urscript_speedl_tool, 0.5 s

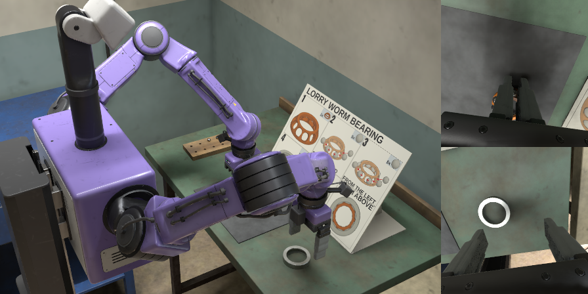R 199 947 1005, 0 100 0, 50 0 -87, 87. L 57 1026 1316, 0 100 0, 87 0 49, 11. Base. Camera 1911, 0 56 83, 100 1 0

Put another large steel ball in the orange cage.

speedl(in_tool([0.000, -0.002, 0.000, 0.00, 0.00, 0.00]), a=5) # right
rq_move(19) # right
speedl(in_tool([0.000, 0.000, -0.001, 0.00, 0.00, 0.00]), a=5) # left
rq_move(167) # left
set_base([0.000, 0.000, 0.000])
